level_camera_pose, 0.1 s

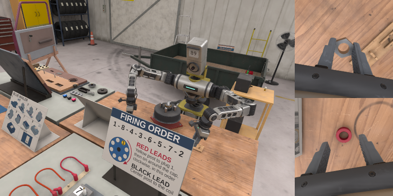R -82 814 1191, 0 100 0, 7 0 100, 55. L 319 745 860, -26 96 0, 0 0 100, 30. Base. Camera 865, 3 47 88, 100 -6 0
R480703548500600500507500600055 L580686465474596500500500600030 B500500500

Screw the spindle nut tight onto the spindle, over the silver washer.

L576682477474596500501500600020
